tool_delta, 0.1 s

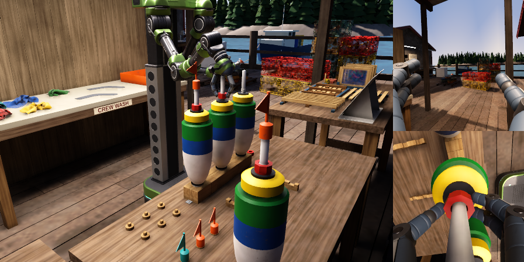R 115 295 1310, 0 100 0, -73 0 68, 34, tips 0 -26 145, 12 26 146, -12 24 146. L 263 255 2339, 22 -38 90, 98 12 -18, 108, tips 0 63 145, 12 -62 147, -12 -62 146. Base. Camera 726, 0 34 94, 100 1 0

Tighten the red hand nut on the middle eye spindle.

R500501500499501443506t500497500i500504500m500504500 L500499500500500500501t500501500i500500500m500499500 B500500500
